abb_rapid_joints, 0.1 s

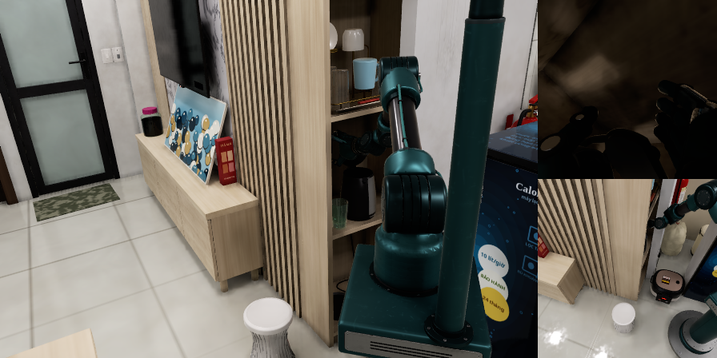R joints 82 59 91 -38 -28 -2, 317 -769 822, 64 -67 -37, -18 -59 78, 74, tips 0 -47 144, 35 44 146, 12 44 147, -12 45 147, -35 44 147. Camera 30 907 1435, 30 -87 -39, -95 -30 -7
MoveAbsJ [81.9,58.9,90.8,-37.7,-28.1,-2.0], vmax, fine, tool0;
g_MoveTo 73.8;
Set_thumb [0.0,-47.3,144.2];
Set_index [34.5,44.1,146.4];
Set_middle [11.5,44.4,146.6];
Set_ring [-11.5,44.8,146.9];
Set_little [-34.5,44.1,146.8];

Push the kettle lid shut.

MoveAbsJ [81.1,56.2,95.5,-34.3,-28.4,3.0], vmax, fine, tool0;
g_MoveTo 73.1;
Set_thumb [0.0,-46.8,144.2];
Set_index [34.5,45.1,146.4];
Set_middle [11.5,44.5,146.4];
Set_ring [-11.5,45.3,147.0];
Set_little [-34.5,44.7,146.9];
